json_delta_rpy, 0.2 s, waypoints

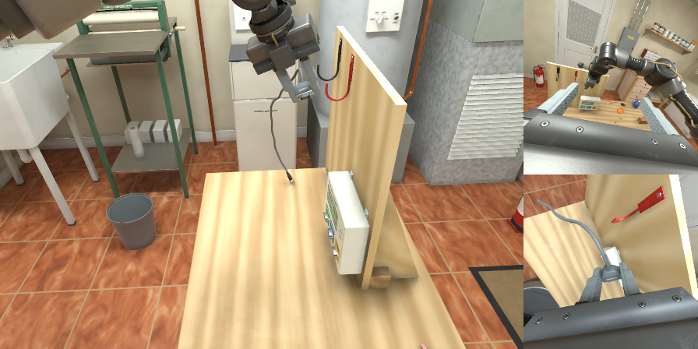R 733 -181 354, 40 -15 -90, 62 -68 39, 31. L 437 60 611, 59 -79 -17, -78 -61 13, 110. Camera 295 -626 619, 49 65 -59, 78 -62 -4

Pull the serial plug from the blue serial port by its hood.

{"right": {"position": {"x": 21.2, "y": -9.3, "z": 12.1}, "rotation": {"roll": 4.2, "pitch": -2.1, "yaw": -9.1}, "grip": 0.00}, "left": {"position": {"x": 0.4, "y": -0.1, "z": -0.1}}}
